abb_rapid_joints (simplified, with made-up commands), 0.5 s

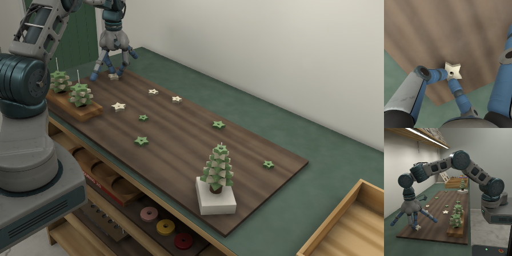R joints -60 36 44 69 0 67 -79, 585 345 39, 0 0 -100, -24 97 0, 9, tips 0 -14 159, 124 0 138, 0 14 159, -124 0 138. Torso joints 564. Base. Camera -202 -710 639, 64 54 -54, 67 -74 6
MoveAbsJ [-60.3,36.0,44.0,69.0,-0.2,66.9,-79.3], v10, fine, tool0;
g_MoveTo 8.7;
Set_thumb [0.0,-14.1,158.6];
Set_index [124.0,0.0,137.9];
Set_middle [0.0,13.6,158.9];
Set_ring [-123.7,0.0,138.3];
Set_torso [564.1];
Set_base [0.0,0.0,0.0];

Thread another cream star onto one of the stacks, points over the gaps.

MoveAbsJ [-61.1,36.5,40.0,70.9,-0.1,69.2,-78.6], v50, fine, tool0;
g_MoveTo 0.0;
Set_thumb [0.0,1.9,148.6];
Set_index [111.6,0.0,147.6];
Set_middle [0.0,-10.3,143.1];
Set_ring [-110.9,0.0,148.1];
